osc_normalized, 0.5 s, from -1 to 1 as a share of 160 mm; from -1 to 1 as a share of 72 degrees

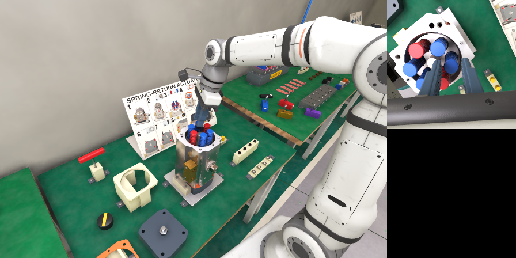R 491 50 1027, 5 16 -99, 94 -34 -1, 28. Base. Camera 59 390 1451, 61 -46 -65, -54 -84 8

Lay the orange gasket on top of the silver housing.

[-0.159, 0.462, 0.065, -0.023, 0.009, 0.072, 0.44, 0.000, 0.000, 0.000]
